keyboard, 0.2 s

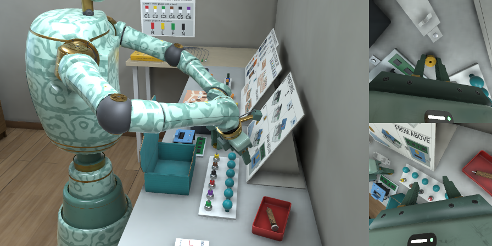R 173 580 993, 33 85 41, 51 21 -83, 60. L 129 706 1278, 0 100 -1, 52 0 -85, 25. Base. Camera 721, 0 43 90, 100 0 0

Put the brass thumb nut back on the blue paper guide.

L> a1 r20 q1 x25
